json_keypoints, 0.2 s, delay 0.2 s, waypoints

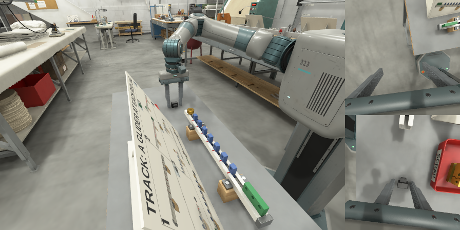R 526 -305 18, 0 0 -100, 100 5 0, 50. L 348 492 240, 0 0 -100, 0 -100 0, 128. Base. Camera 686 381 416, -18 -82 -55, -97 23 -3
{"right": {"points": [526.8, -305.4, 137.6, 491.6, -307.2, 17.7, 561.1, -303.6, 17.4]}, "left": {"points": [348.0, 492.1, 359.7, 347.8, 418.0, 239.8, 347.7, 566.0, 239.6]}, "base": [0.0, 0.0, 0.000]}

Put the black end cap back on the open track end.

{"right": {"points": [527.0, -305.4, 137.7, 511.8, -306.1, 17.8, 541.3, -304.6, 17.7]}, "left": {"points": [347.9, 492.5, 359.6, 347.8, 418.4, 239.7, 347.8, 566.4, 239.5]}, "base": [0.3, -0.2, 0.000]}
